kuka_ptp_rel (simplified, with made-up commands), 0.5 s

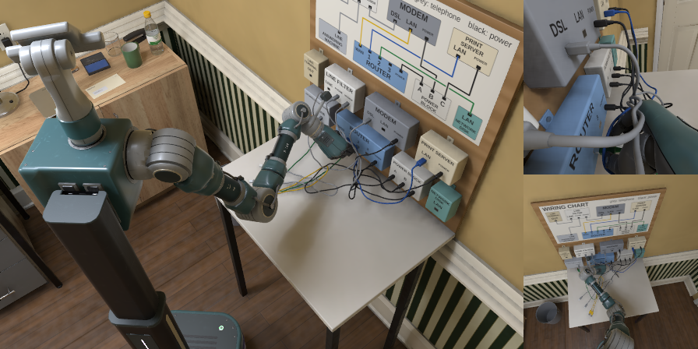R joints 13 26 16 83 -32 -95 138, 439 -601 121, 40 -57 -71, -85 -52 -6, 0, tips 9 37 123, 16 60 126, 6 45 63, -10 43 56, -22 42 51. Torso joints 866. Base. Camera -626 -485 1248, 64 11 -76, 8 -99 -8

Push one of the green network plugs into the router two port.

PTP_REL {A1 -0.89, A2 -1.12, A3 -0.75, A4 -0.88, A5 -4.20, A6 2.93, A7 6.91}
GRIP(0.0)
